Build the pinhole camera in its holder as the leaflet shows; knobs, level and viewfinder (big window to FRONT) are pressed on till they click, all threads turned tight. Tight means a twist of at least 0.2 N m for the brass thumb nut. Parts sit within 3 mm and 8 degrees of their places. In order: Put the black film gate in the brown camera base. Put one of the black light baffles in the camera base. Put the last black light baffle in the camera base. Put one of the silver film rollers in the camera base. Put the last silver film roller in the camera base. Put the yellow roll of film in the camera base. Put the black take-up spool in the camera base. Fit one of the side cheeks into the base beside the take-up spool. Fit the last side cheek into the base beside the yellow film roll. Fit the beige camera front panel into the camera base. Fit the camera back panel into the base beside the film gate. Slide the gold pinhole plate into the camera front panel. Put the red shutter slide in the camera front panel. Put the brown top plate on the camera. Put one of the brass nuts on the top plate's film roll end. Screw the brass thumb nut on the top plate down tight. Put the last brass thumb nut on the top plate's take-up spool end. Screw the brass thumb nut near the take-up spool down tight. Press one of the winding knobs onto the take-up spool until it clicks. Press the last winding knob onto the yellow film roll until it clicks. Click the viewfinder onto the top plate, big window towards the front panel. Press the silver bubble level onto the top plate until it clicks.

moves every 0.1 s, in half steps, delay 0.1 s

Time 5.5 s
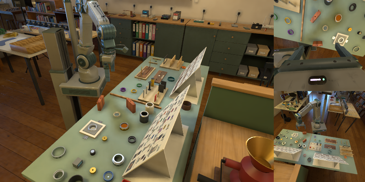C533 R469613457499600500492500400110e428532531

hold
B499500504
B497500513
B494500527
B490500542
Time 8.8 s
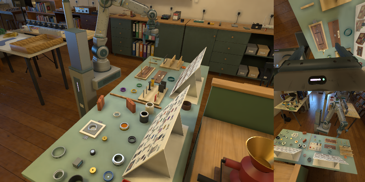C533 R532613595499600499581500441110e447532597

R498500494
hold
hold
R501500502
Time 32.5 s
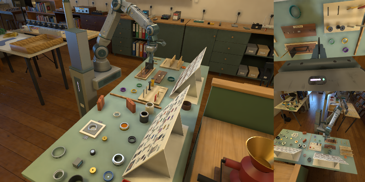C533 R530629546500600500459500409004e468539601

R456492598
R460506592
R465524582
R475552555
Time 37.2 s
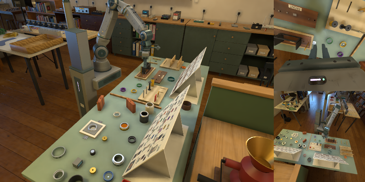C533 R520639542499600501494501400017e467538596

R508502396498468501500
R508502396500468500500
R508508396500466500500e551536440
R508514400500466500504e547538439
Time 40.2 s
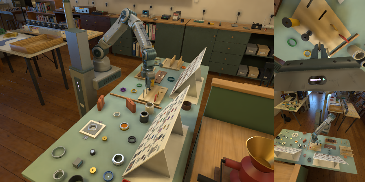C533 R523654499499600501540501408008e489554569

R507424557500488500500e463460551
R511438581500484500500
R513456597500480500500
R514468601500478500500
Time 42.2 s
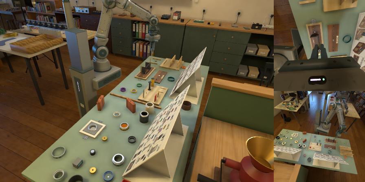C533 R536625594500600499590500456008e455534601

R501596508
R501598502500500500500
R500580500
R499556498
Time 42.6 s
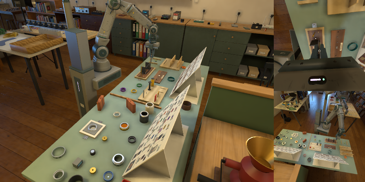C533 R537643598499600500591501458008e464537605

R499528498e515508512
hold
hold
hold
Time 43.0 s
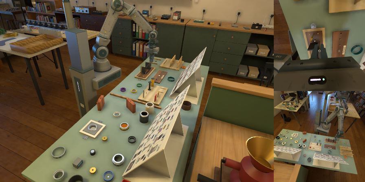C533 R537651598499600500591501459008e468539607

hold
R500500500
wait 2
R500502500
R497504499
R497508499
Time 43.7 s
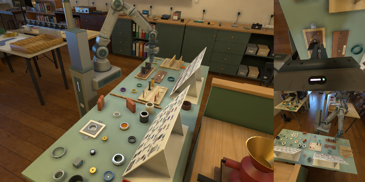C533 R537651598499600500591500459008e468539607

R500510500
R500512500
R500512500
R500510500
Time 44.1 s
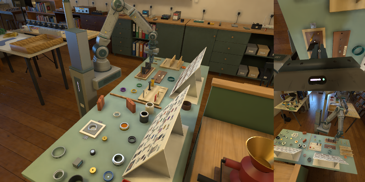C533 R537653598499600500591501459008e469540608

R500510500
R500512500
R500512500
R500510500
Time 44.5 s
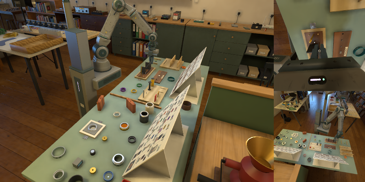C533 R537656598499600500591501459008e470541608

R499510498
R499508498
R500508500
hold
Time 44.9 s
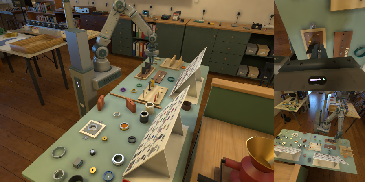C533 R537657598499600500591501459008e471541608

hold
hold
R500500500500500500510
R500500500500500500507
hold
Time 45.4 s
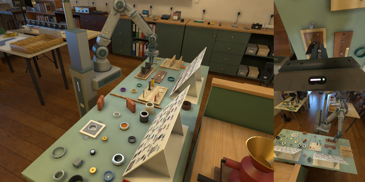C533 R537658598499600500591501459018e472542608

hold
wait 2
R500476500
R499450498
R499436490
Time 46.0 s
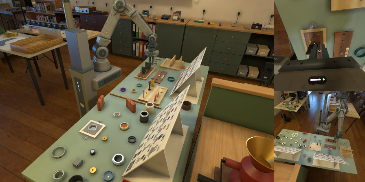C533 R537656598499600500591501459015e471541608

R496440476
R492458446
R486476416
R481492397
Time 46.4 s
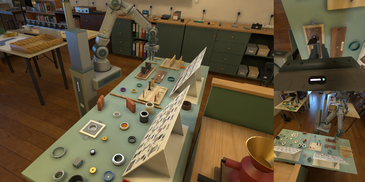C533 R536645593500600500591500459015e464537604

R482500392
R482502392
R482502392500500500503
R482502392
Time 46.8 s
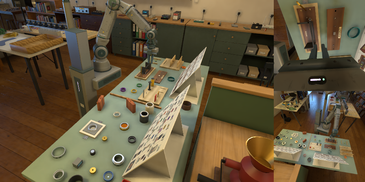C533 R532644571499600500591501459015e464537597

R482504392
R480504393
R480502393
R482502392e527514469
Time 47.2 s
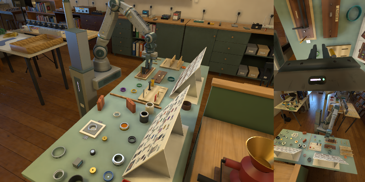C533 R528645549499600501591501459018e468538590

R482504392498500501503
R482504394
R480502393
R480502393
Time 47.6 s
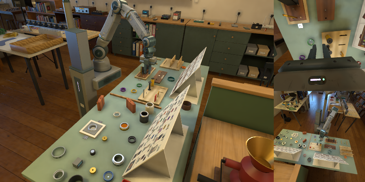C533 R524645527499600500591501459021e474542583

R482502392499500498503
R482502392
R480504395
R482506400
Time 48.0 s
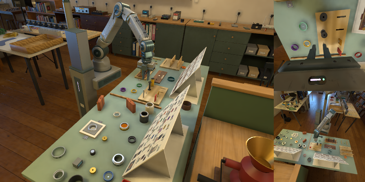C533 R520645505500600501591501459024e479547571

R484510412
R490518440e520530461
R493526468
R499518490
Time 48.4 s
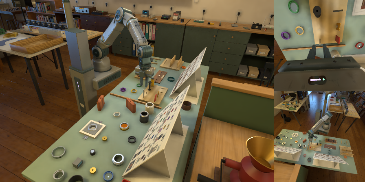C533 R516648487500600501591501459024e483553559

hold
R500500500
hold
hold
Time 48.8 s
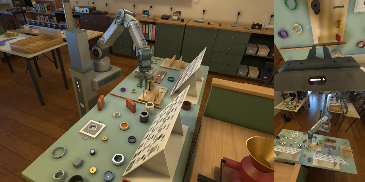C533 R516650486500600500591500459024e484555558

hold
R500518500
R500536500501500502500
R500544500
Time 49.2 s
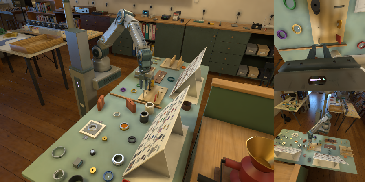C533 R516653486500600500591501459024e484555558

R500536500
R499522503
hold
hold
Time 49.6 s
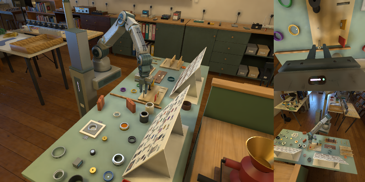C533 R516659486499600501591501459024e487558556

R500500500
R500500500500500500476
hold
hold
hold
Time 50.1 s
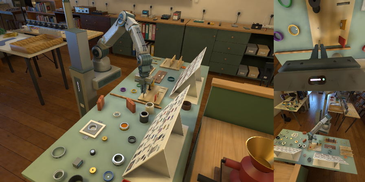C533 R516659486499600501591501459008e487558556

hold
hold
R500476500
R501452502
R500440519
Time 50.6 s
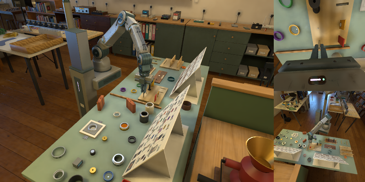C533 R516656486499600501591501459008e486557557

R504446541
R506460572
R508476595500500500500
R508490607
